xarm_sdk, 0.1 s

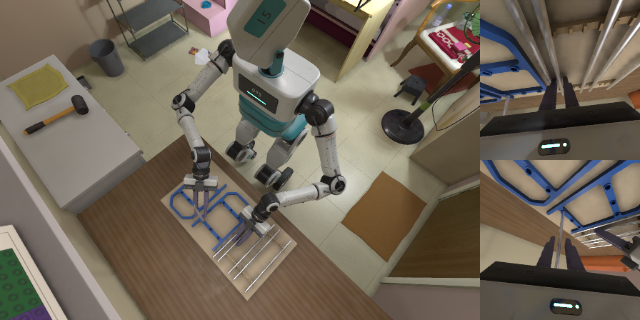R 622 117 131, 56 44 -70, -62 79 0, 26. L 593 297 24, 69 -5 -73, 7 100 0, 16. Base. Camera 697 390 1162, -32 -28 -91, -67 75 1
right.set_servo_cartesian([622.3, 116.7, 130.6, -179.7, 45.6, -141.8])
right.set_gripper_position(174)
left.set_servo_cartesian([592.8, 297.1, 24.3, -179.9, 43.5, 176.3])
left.set_gripper_position(108)
base.move(0.0, 0.0, 0.0)

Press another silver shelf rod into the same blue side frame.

right.set_servo_cartesian([622.2, 116.8, 130.5, -179.7, 45.6, -141.8])
left.set_servo_cartesian([592.8, 297.1, 24.5, -179.9, 43.5, 176.3])
left.set_gripper_position(2)
